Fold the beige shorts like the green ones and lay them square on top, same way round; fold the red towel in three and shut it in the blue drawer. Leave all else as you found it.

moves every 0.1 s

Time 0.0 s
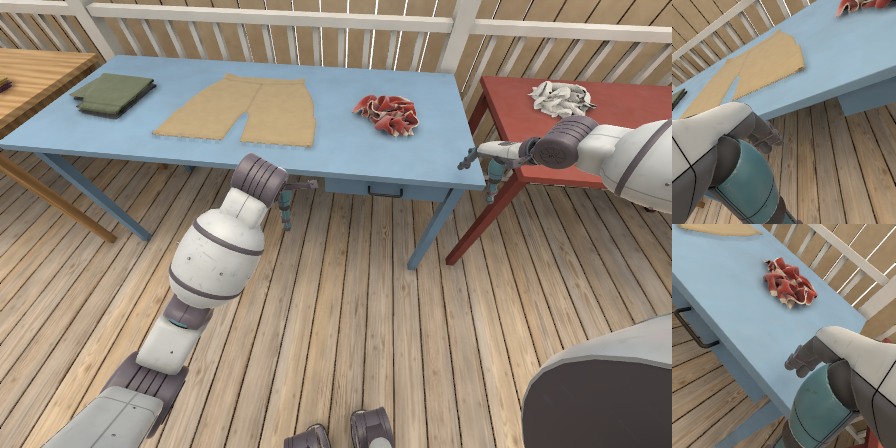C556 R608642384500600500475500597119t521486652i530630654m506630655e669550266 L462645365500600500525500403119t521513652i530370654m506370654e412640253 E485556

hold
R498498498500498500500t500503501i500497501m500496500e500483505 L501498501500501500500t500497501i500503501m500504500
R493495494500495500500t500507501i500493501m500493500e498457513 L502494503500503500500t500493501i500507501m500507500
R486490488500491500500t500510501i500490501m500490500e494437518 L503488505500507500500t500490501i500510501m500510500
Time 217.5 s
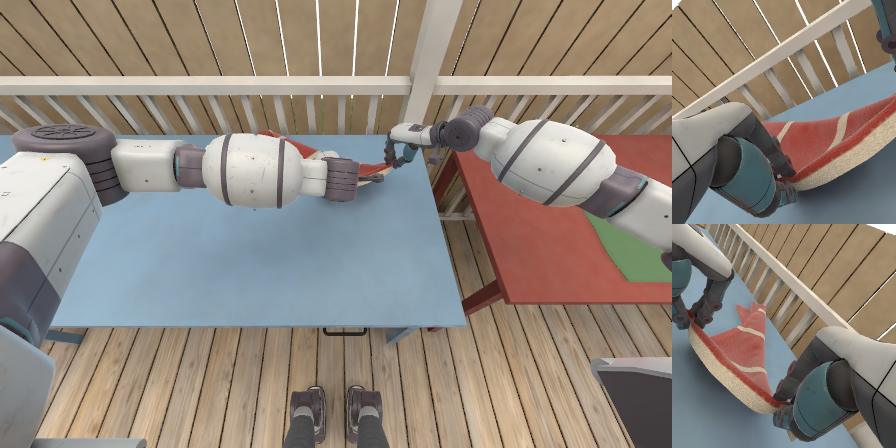C558 R546642396486598515434480572000t519545653i530564655m505564655e645583285 L495649381494598520528521406000t521456654i531436655m506439655e395575326 E500558

R493468506505508504500 L486459512506507501500e477474496
R493464507506508504500 L487456514507507501500e477473495
R493464507506508503500t507538483 L487458514506508500500e477474493
R492464507506508503500 L487458514506507500500e477475492
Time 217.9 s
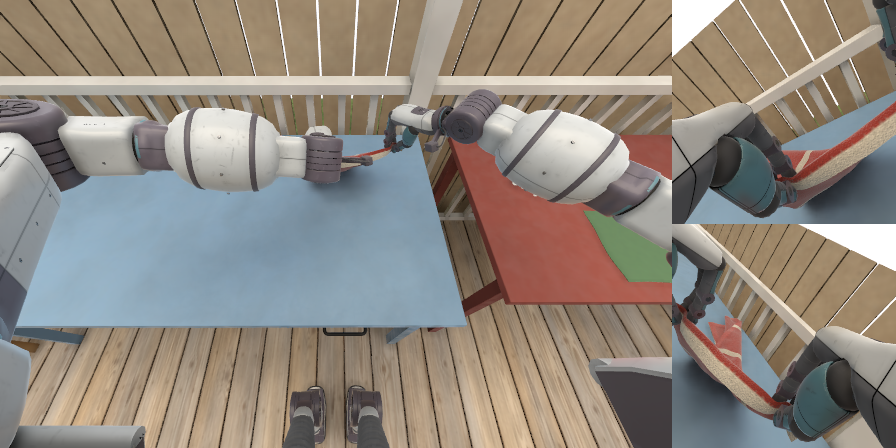C558 R543628399483596524444471577000t519545653i530564655m505565655e646583284 L489631387495596529517529406000t522456654i531436655m506439655e385564324 E500558

R491461508506509503500 L487457516507507500500e478475491
R491461508506509503500m502486492 L488457517507507501500e480476491
R490461509506509503500 L488458517507507501500e480477489
R491460510506508503500 L488458518507507500500e480478488
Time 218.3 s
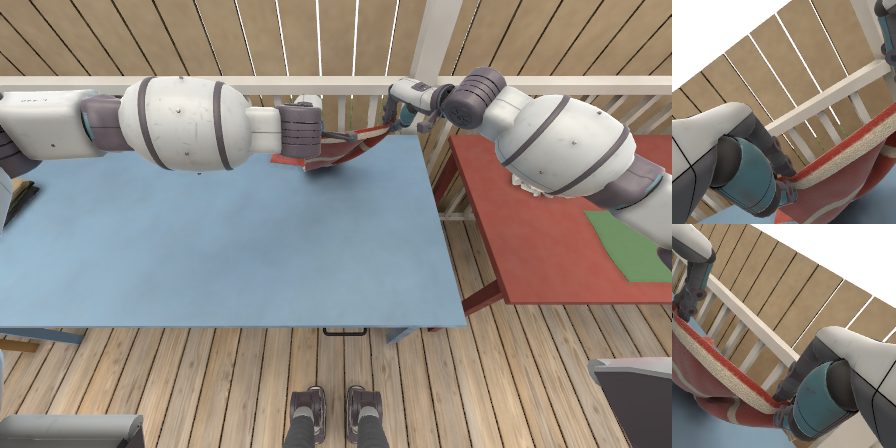C558 R539612403483592534455462581000t518545653i530564655m504564655e644584286 L484613394498592538508538408000t522456654i531436655m506439655e377554321 E500558

R491459511507508503500 L488457518507507500500e481479488
R491460511507508503500 L489458519506507500500e482481489
R491459511506509503500 L490457520507507500500e484481489
R492458512506509503500i499473487 L491457521507507500500e485481488
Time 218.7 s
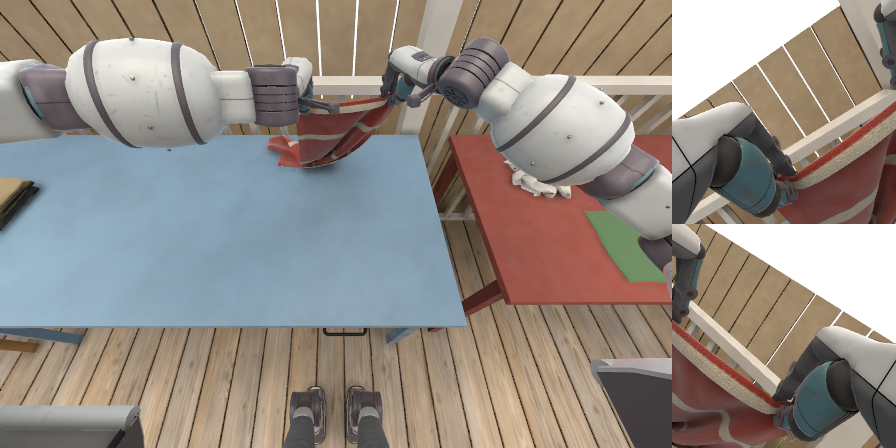C558 R535595408483588544467453582000t518545653i529564655m503565655e640586291 L480595402502588547499547412000t522456654i531435655m506439655e370546316 E500558

R492457513506509503500 L491457521507507500500e487482489
R493458513507508503500 L492456521507507500500e488483490
R494459514506507502500t508538483 L492457521507507500500e490485491
R494456516506505502500 L494455522506505499500e494484494
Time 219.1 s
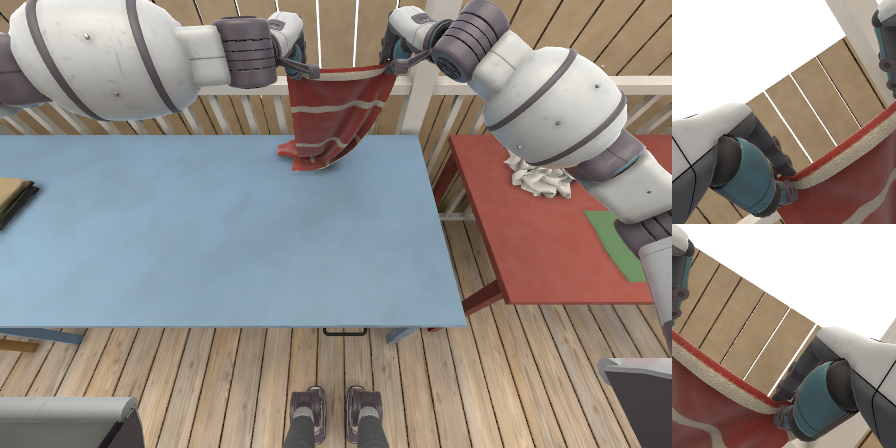C558 R533580413485584552477446581000t518545653i530564655m503565655e634585299 L477580410506584554491554416000t522456654i531435655m506439655e365538312 E500558

R495455518506504501500 L494455523506503499500e498483497
R495458519505502501500 L495456525506502499500e500485500
R496456521506502501500 L495455526506502499500e502485501
R496456521506502501500 L495456526505502499500e503486501
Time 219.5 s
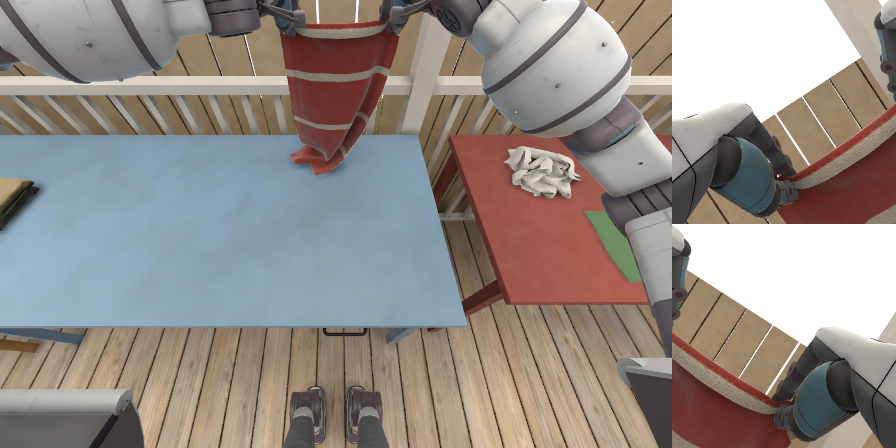C558 R530559422486579560482439577000t518545653i530564655m503565655e628580307 L475558421509579561488561422000t522456654i531435655m506439655e365531312 E500558

R496458521505502501500 L496458525505502499500e504487502
R497461520505502501500 L497461523505502499500e505488503
R497466519504501501500 L497467521505501499500e505490504
R498469518504501501500 L498469519504501499500e505490503
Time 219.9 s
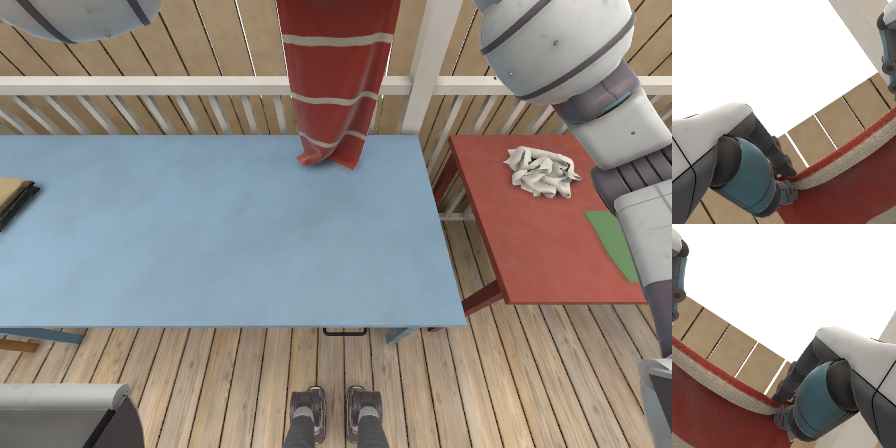C558 R529543431486575565484434573000t517545653i530564655m503565655e622574315 L474542431512575565487566426000t522456654i531435655m506439655e367526313 E500558

R498471516504501501500 L499472517503501499500e505491503
R498476514504501501500 L499475515503501500500e505493503
R499481511 L499480512503501500500e504495503
R499484509502501500500 L499484510e503496502
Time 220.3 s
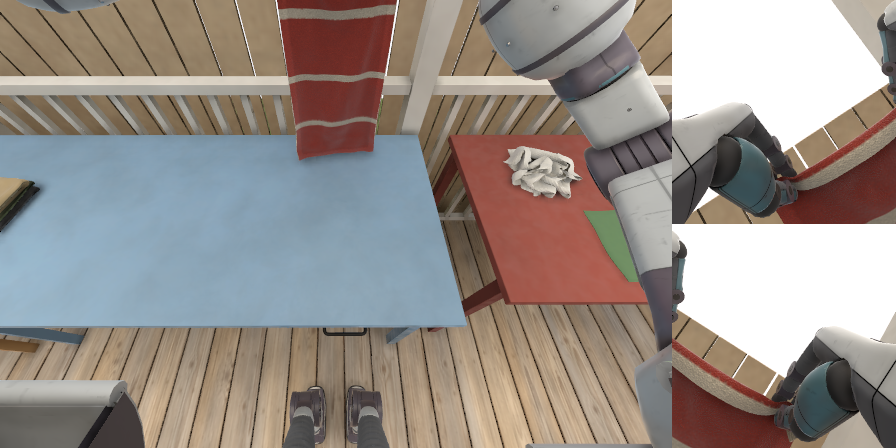C558 R528532438486572568486431571000t517546653i530564655m503565655e618569319 L473532438513572568486569429000t522455654i531435655m506439655e370523314 E500558

R500486507502501500500m504485492 L499488508502501500500e502496501
R500493504 L500493504
L500498501501500500500
hold
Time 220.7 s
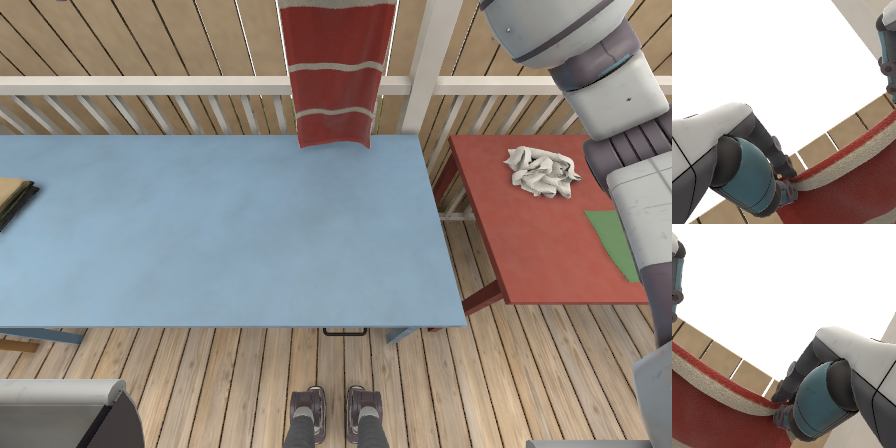C558 R528529440487571569486430570000t518546653i530564655m506566656e616568321 L473529440514571569486570430000t522455654i531435655m506439655e370522315 E500558

hold
hold
hold
hold
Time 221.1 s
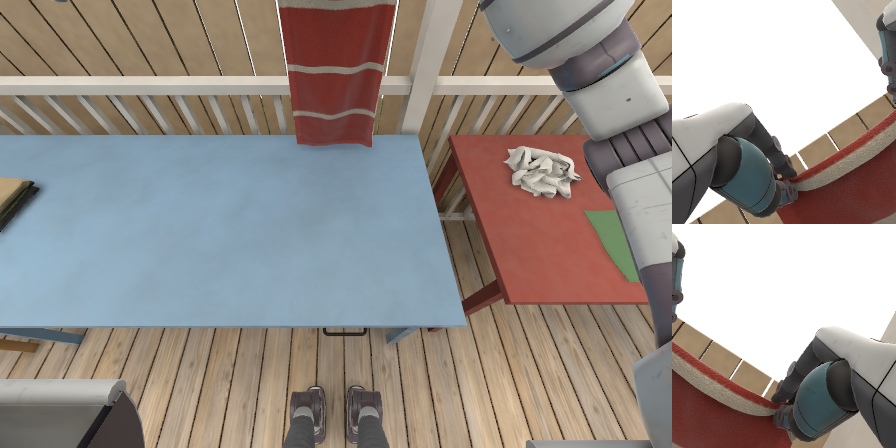C558 R528529440487571569487429570000t518546653i530564655m507566656e616568321 L473529440514571569486570430000t522455654i531435655m506439655e370522315 E500558

hold
hold
hold
hold
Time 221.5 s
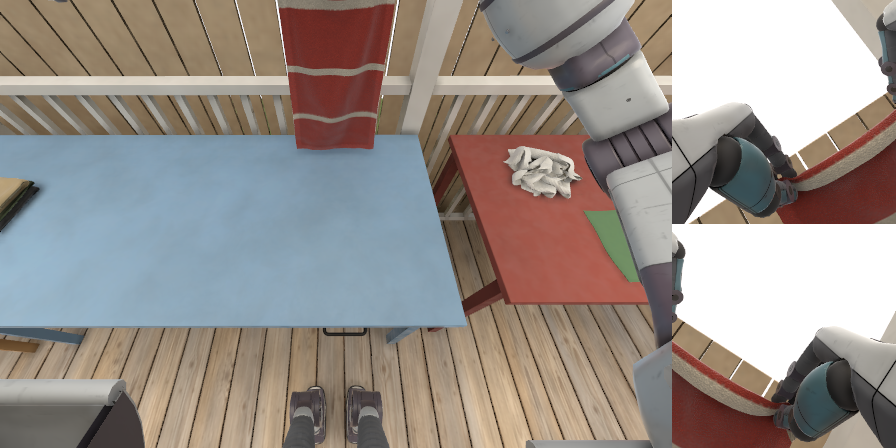C558 R528529440487571569487429570000t518545653i530564655m507566656e616568321 L473529440514571569486570430000t522455654i531435655m506439655e370522315 E500558

hold
hold
hold
hold
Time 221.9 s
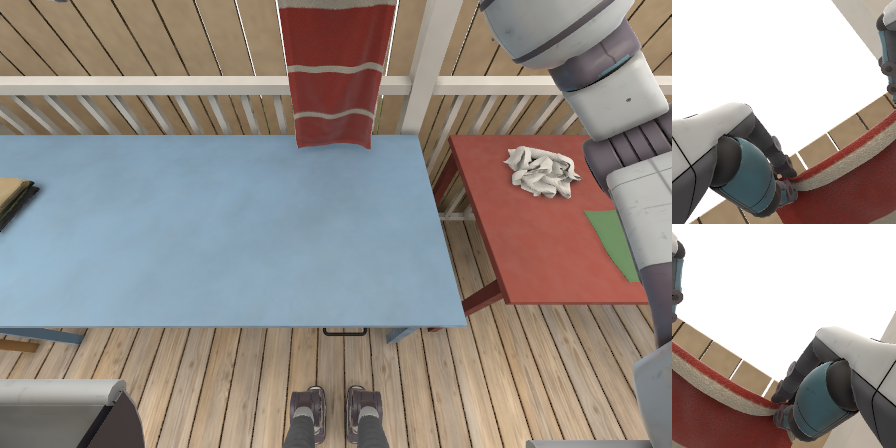C558 R528529440487571569486429570000t518545653i530564655m507566656e616568321 L473529440514571569486570430000t522455654i531435655m506439655e370522315 E500558

hold
hold
hold
hold
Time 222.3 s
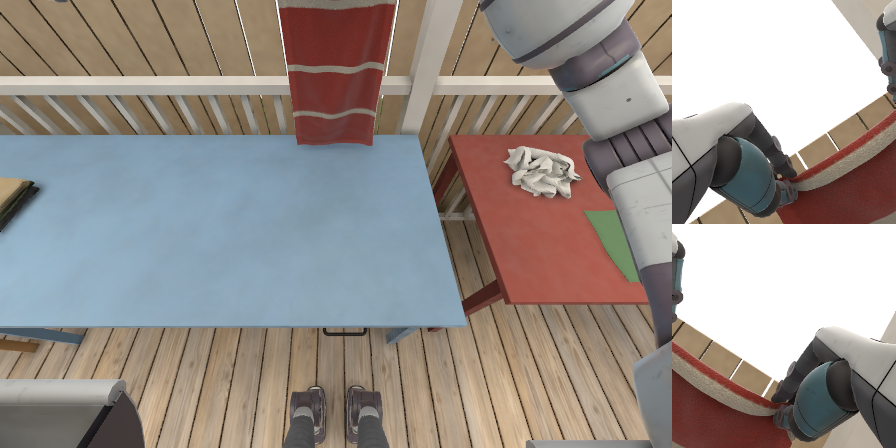C558 R528529440487571569486429570000t518545653i530564655m507566656e616568321 L473529440514571569486570430000t522455654i531435655m506439655e370522315 E500558

hold
hold
hold
hold
